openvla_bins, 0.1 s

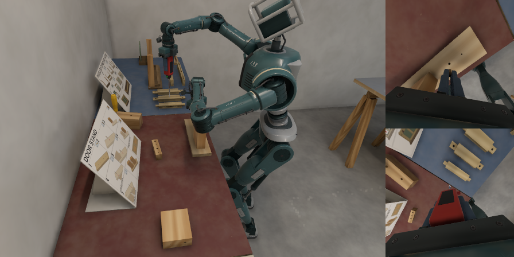R -136 -345 1383, -4 81 59, 57 -47 68, 42. L 17 -56 1341, -4 81 58, 69 -40 60, 6. Base. Camera 822, 3 -82 -58

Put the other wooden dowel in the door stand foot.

128 128 128 128 128 128 74 128 133 131 128 127 127 1 128 128 128
